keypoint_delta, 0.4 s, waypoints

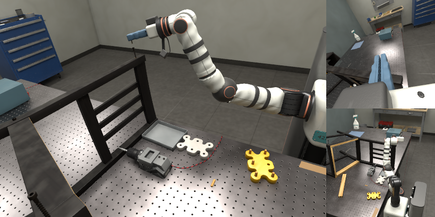R -138 219 799, -95 22 23, 25 6 97, 3. Camera 627, -5 56 82, 100 10 0

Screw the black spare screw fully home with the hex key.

R500495500501500504499500495
